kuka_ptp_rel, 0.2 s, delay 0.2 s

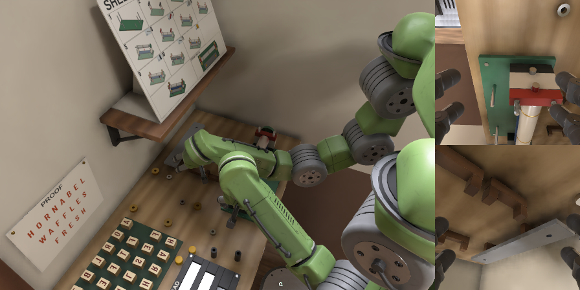R joints -23 -2 44 69 101 126 108, 560 -148 897, 32 -46 -83, 76 64 -6, 110, tips 18 -63 147, 18 63 146, -18 63 147, -18 -63 147. L joints -21 -50 85 85 142 147 -31, 335 3 959, -3 -35 -94, 100 -4 -2, 89, tips 18 53 147, 18 -52 147, -18 -52 147, -18 52 147. Torso joints 711. Base. Camera 243 481 1678, 25 -66 -71, -93 -37 2

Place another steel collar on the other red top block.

R: PTP_REL {A1 0.75, A2 0.03, A3 -0.27, A4 0.18, A5 0.86, A6 -0.64, A7 -0.05}
L: PTP_REL {A1 -0.92, A2 1.03, A3 -0.10, A4 -0.89, A5 -0.33, A6 -0.05, A7 0.81}
L: GRIP(88.7)
SET_base({forward -8.2, left 46.3, turn_left -2.52})
